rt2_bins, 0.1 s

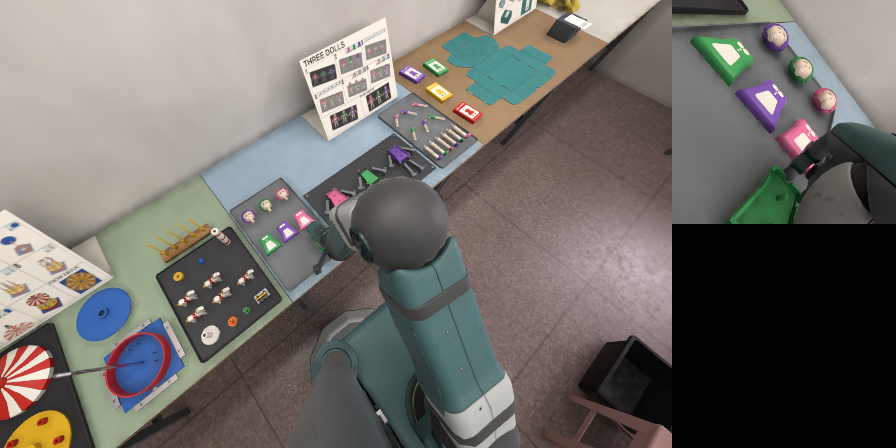R 107 484 819, 13 0 -99, -6 100 0, 51, tips 15 1 124, 15 92 125, 6 44 74. Base. Head 53 66. Camera -24 221 1601, 24 33 -91, 80 -60 0

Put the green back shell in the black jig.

0 128 128 128 128 128 128 141 128 130 128 128 126 128 128 128 128 128 128 128 128 128
